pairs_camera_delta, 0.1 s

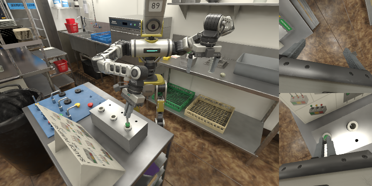R -58 102 642, -28 90 35, -61 -44 65, 9. L 301 -113 666, 0 83 55, 100 -2 4, 110. Base. Camera 646, 0 -83 -55

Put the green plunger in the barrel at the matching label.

R: position x=-1 y=+5 z=+3 grip=-9 | L: position x=+0 y=+0 z=+0 | base forward=+0 left=+0 turn_left=+0.0
